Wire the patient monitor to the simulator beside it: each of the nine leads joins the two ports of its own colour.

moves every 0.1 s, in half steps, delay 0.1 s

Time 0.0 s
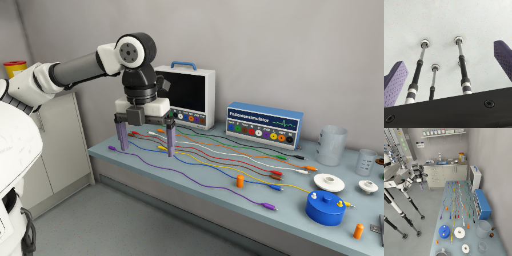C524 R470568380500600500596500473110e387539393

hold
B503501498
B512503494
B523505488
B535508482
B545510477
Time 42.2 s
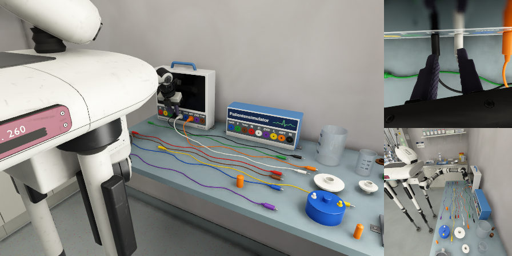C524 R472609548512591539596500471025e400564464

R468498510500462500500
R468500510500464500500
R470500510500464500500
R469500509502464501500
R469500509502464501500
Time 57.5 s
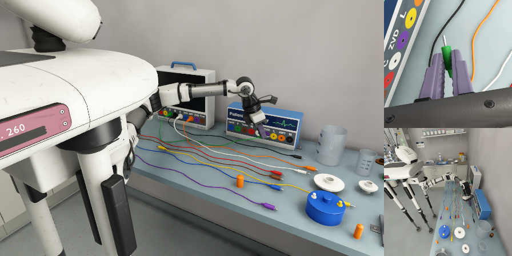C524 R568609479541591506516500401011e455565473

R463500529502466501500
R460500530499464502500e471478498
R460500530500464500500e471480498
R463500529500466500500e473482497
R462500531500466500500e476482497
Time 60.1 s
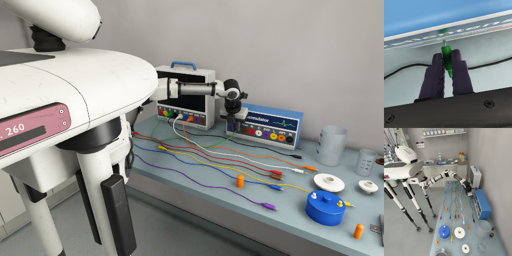C524 R547615507519592534586501449011e448558473

R512500522502500497500e509506501
R508500514
R503500507
R500500500
R499500497
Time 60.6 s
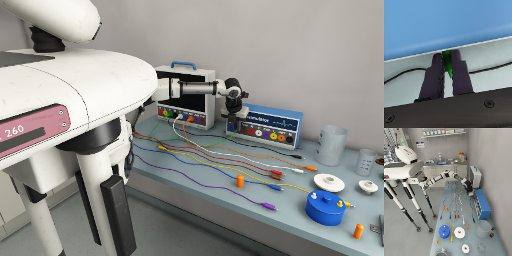C524 R548615508519592533586500449011e448559473

hold
hold
R498500499500500500513
hold
hold
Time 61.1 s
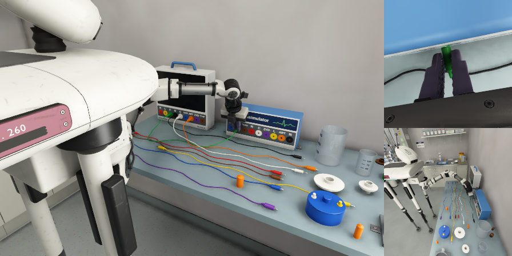C524 R548615508520592534586500449018e448559473

hold
hold
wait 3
R500480486500508500500
R500464469500518500500
R516470458500528500500
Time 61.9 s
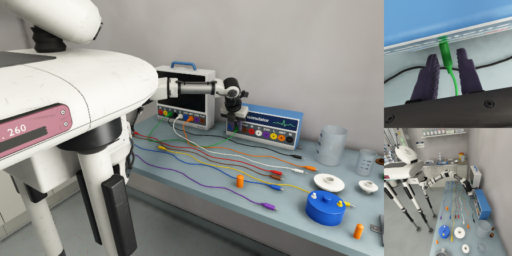C524 R548612505522592534584500446024e447558473

R539488453500534500500e513498499
R551500449500538500500e526502500
R552500450500538500500
R551500449500538500500
R551502449500536500500
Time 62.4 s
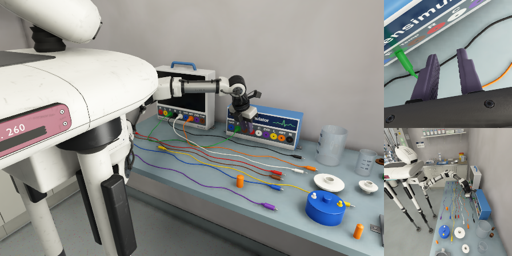C524 R560609491532592524559500419024e452559473

R552500447500536500500e534510498
R552500447500538500500e540510497
R551500449500538500500e538510496
R551500449498536499500
R551500449498536499500
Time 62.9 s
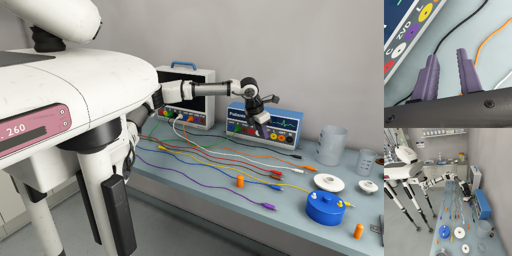C524 R574609477539592511527500404024e462562472

R551502449500536500500
R551500449500538500500e545510488
R549500448500538500500
R549500448500536500500
R549502448498536499500
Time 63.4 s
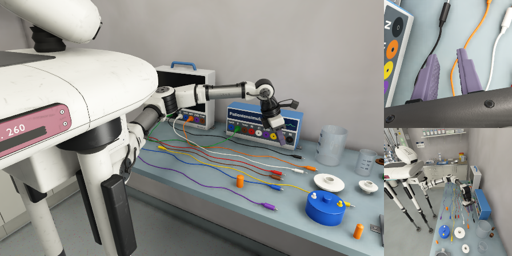C524 R588610463540592497492500400024e476566468

R549504448500536500500
R547512447500538500500e555516476
R547526447500538500500e552520473
R546538453500534500500e553528472
R537540459498528499500e545530476
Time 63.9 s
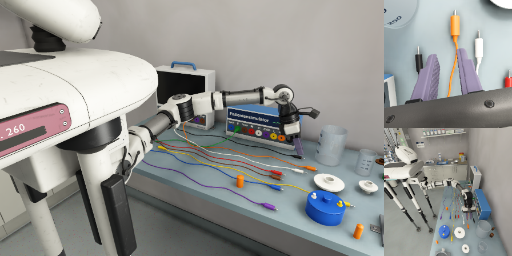C524 R601615449536592483458500409024e491572461

R528532470499520497500e529522483
R514516485501512498500
hold
hold
hold
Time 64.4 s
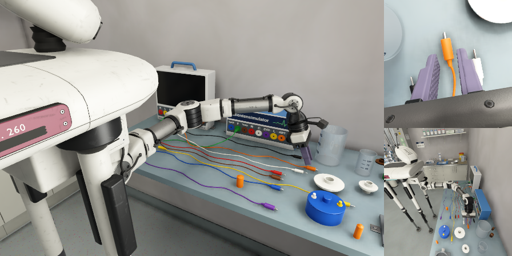C524 R605619445535591479449500414024e495575459

R507512497500502500500
R513522494500504500500
R513526494
R508522498500502500500
R504518498
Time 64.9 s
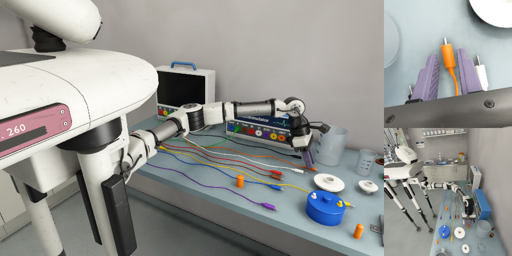C524 R607624444534591479447500415024e498578457

R501516498
R500510500
hold
hold
R500500500500500500476
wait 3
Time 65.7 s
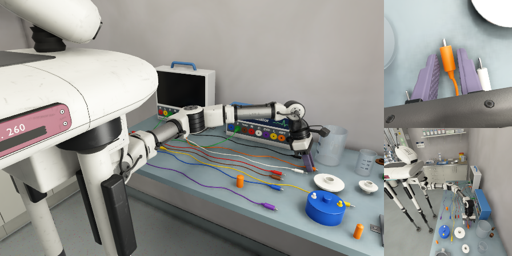C524 R607626443534591478447500415024e498580457

hold
hold
hold
hold
R499474502500492500500
R500450504500482500500e496466502
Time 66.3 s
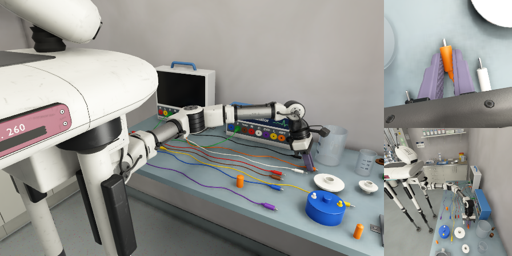C524 R607626443534591479447500415013e497579457

R494448513500474500500e487458506
R488460519500468500500e481470512
R485472524500466500500e477478514
R484476525500466500500e475474513
R483482527500464500500
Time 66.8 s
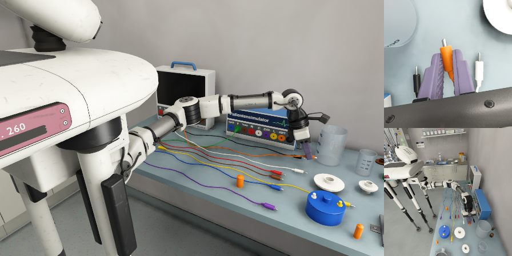C524 R605615447539591488469500405013e494571459

R485482528500464500500
R483482527500466500500
R484484525500466500500
R483490527500464500500e483476504
R483496527502464501500
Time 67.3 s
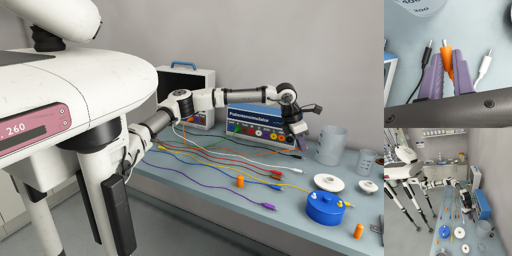C524 R600610455541591502506500400013e487564462

R481498526502466501500
R481500526500466500500
R481500526500466500500
R481500526500464500500e490484501
R481502526500464500500e494480499
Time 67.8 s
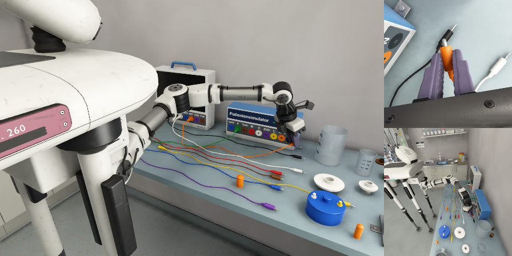C524 R595610462537592516538500408013e484560463

R481506526500466500500
R481510526500466500500
R481514526500464500500
R481516526500464500500
R480518525502466501500
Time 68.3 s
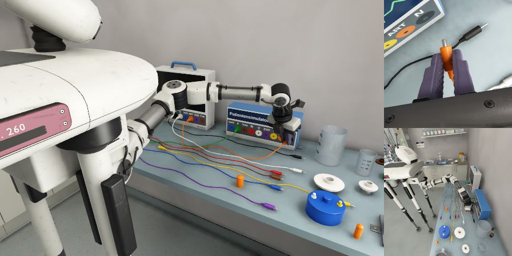C524 R590612470530592527567500426013e483559463

R483516527502468501500e502494497
R489514526500470500500e506494494
R497508527500476500500
R507504526500484500500
R508502517
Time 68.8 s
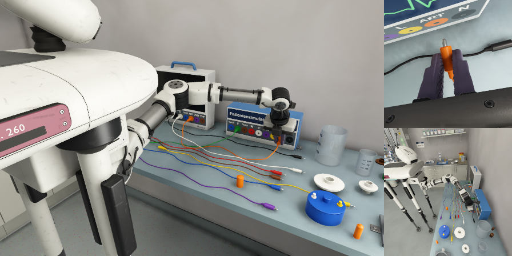C524 R587616477521592534584500446013e486559461

hold
hold
hold
R502498504
R505498508497498501500
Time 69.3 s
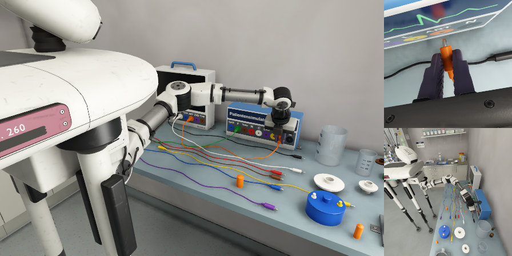C524 R588616479521591535585500448013e486559461

R505500510
R507500511
R507500511
R509498512
R511498516
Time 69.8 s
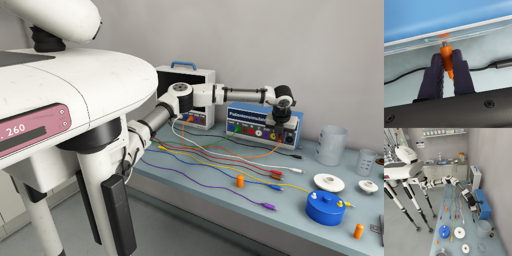C524 R590616481520592533586500449013e489561460

R513500520
R511500516
R509500512
R506500506
R500500500
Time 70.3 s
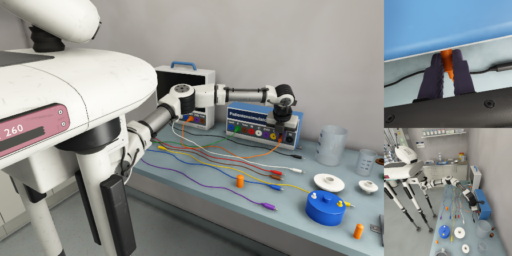C524 R590616482519593533586501449013e489561460

R499500497
hold
hold
R500498500500500500511
hold
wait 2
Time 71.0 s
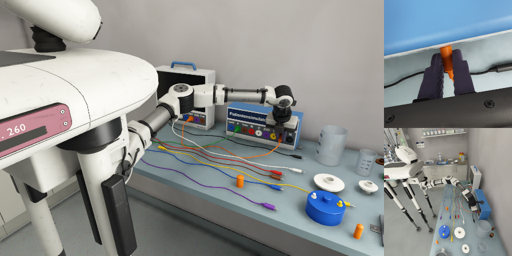C524 R590616482520592534586500449013e489561460

hold
hold
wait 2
R494480487500508500500e490480501
R490464475500518500500
R491468469500528500500
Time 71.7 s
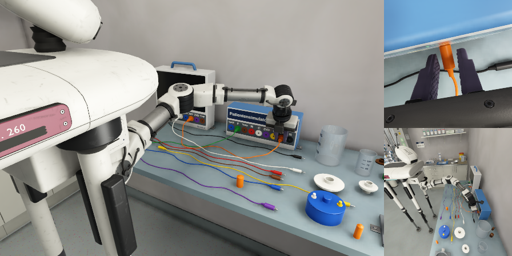C524 R590613480522592533583500445024e486558461

R500488467500534500500
R504498467500536500500
R504500467500538500500
R503500469500538500500e488504509
R506500468500538500500e489504507
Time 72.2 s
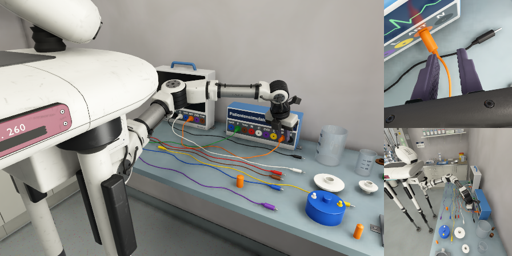C524 R589610471532592525561500421024e481558464

R504500467500538500500e493510507
R503502469499536502500e491510506
R503502469500536500500
R502500466500538500500
R502500466498538499500
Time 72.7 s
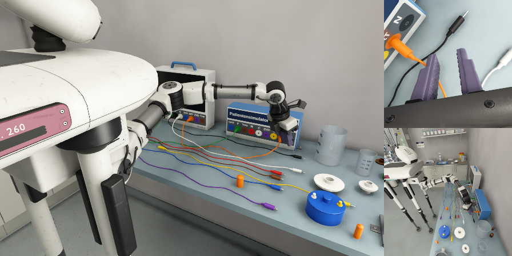C524 R590610463538592513530501405024e479561466

R502500466498536499500
R501504468500536500500e501512503
R501508468500538500500e501514503
R501516468500538500500e505522503
R501522468499536502500e506524501
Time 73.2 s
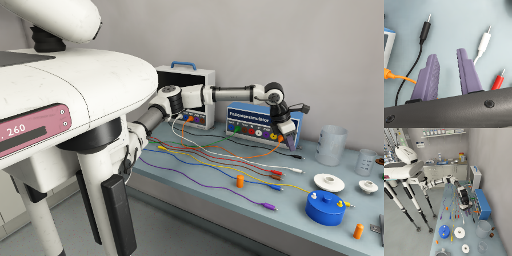C524 R591611453540591498494500400024e479566467

R501524468499536502500e507522500
R500524467500538500500
R500524467500538500500
R500522469498534499500
R502516478498524499500
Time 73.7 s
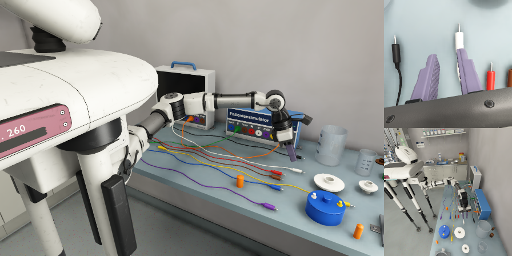C524 R591617445537592485463500407024e481572467

R500510488500516500500
R499504494
hold
hold
R500500500
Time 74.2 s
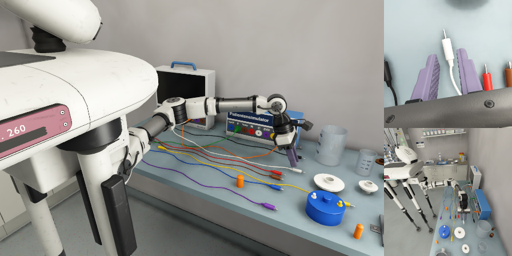C524 R591619442535591480451500413024e482575466

R501502498
R508512495
R513522494
R510524495
R507520497e504500498
R503518499e500502500
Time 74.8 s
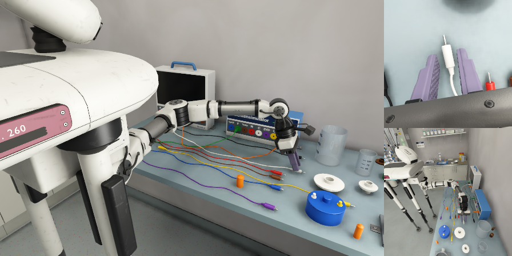C524 R593624441535591480451500413024e484576466

R500516500
R500512500
hold
hold
R500500500500498500476
hold
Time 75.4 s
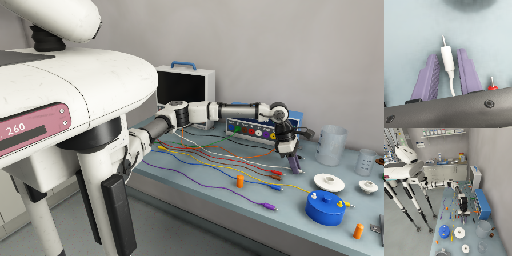C524 R593626441535591480452500412024e484578466

R500500500500500500500
hold
hold
hold
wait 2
R499472502500492500500
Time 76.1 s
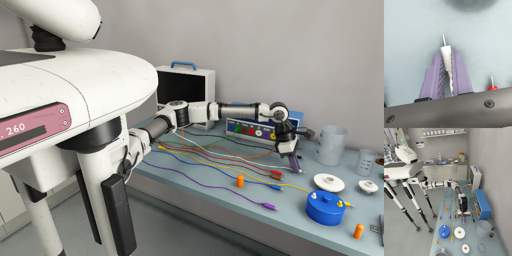C524 R593626441535591480452500412011e484578466

R497446508500482500500
R490442520500472500500e483458504
R483454532500466500500e471458508
R477462540500464500500
R474468542500464500500
